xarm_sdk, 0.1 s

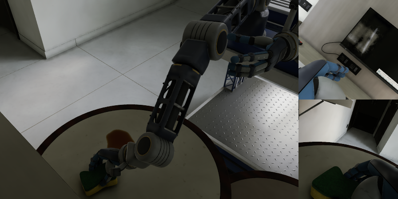R 920 -138 529, 50 -13 -85, -15 -99 6, 43, tips 13 13 105, 18 67 106, 3 69 105, -11 68 103. L 663 53 908, 58 -81 3, -81 -58 -1, 81, tips 13 10 103, 18 -89 104, 3 -89 105, -11 -90 102. Camera 1141 274 1212, -54 -52 -67, -69 72 0
right.set_servo_cartesian([919.6, -137.6, 528.6, 175.8, -31.1, -6.5])
right.set_gripper_position(450)
right.move_thumb(13.2, 13.1, 104.5)
right.move_index(17.9, 67.4, 105.6)
right.move_middle(3.3, 69.3, 105.2)
right.move_ring(-10.7, 68.0, 102.6)
left.set_servo_cartesian([663.1, 53.3, 908.2, -9.6, -88.0, 135.1])
left.set_gripper_position(850)
left.move_thumb(12.6, 10.3, 103.3)
left.move_index(17.8, -89.0, 104.3)
left.move_middle(3.3, -89.5, 105.3)
left.move_ring(-10.6, -90.1, 102.1)

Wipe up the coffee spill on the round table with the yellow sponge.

right.set_servo_cartesian([917.6, -142.8, 547.4, 175.4, -31.4, -2.3])
right.set_gripper_position(262)
right.move_thumb(13.2, 24.1, 102.5)
right.move_index(17.9, 60.4, 104.6)
right.move_middle(3.3, 64.3, 104.2)
right.move_ring(-10.7, 62.0, 102.6)
left.set_servo_cartesian([663.1, 53.3, 908.3, -10.9, -88.0, 136.5])
